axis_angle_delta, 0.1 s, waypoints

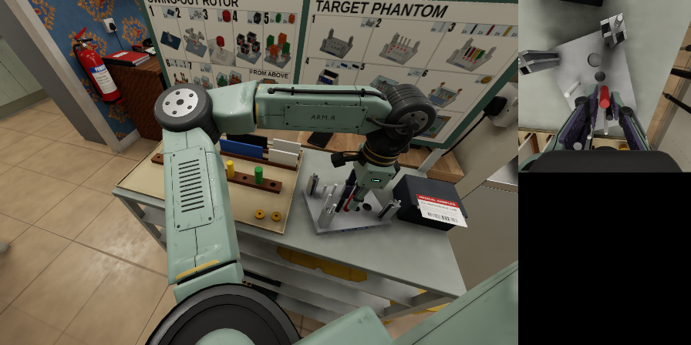R 410 -366 929, 0 0 -100, -84 55 0, 22. Base. Head -23 47. Camera 230 -31 1346, 63 -27 -73, -39 -92 0

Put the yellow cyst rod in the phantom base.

position: 0.0 0.1 2.0; rotation: -0.55 0.64 -0.53 0.3; gripper: 2.2
base: 0.0 0.0 0.1
head: 0.2 0.0
